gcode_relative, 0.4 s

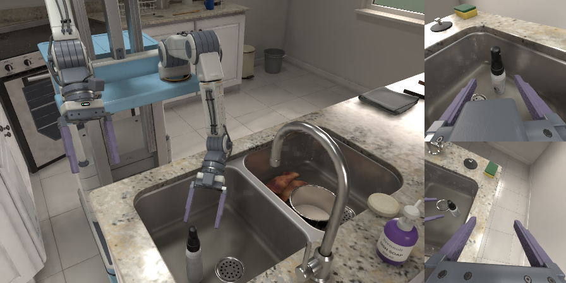R 798 -257 1169, 62 -9 -78, 16 -96 24, 80. L 850 -27 899, 57 -60 -56, -72 -69 -1, 80. Camera 1394 -328 1593, -70 44 -56, 53 85 0

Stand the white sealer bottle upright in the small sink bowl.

T1 G91 G1 X0.0 Y0.1 Z0.0 A0.0 B0.0 C0.0 S80.0
T2 G91 G1 X-54.0 Y49.2 Z49.5 A3.8 B4.3 C10.1 S80.0
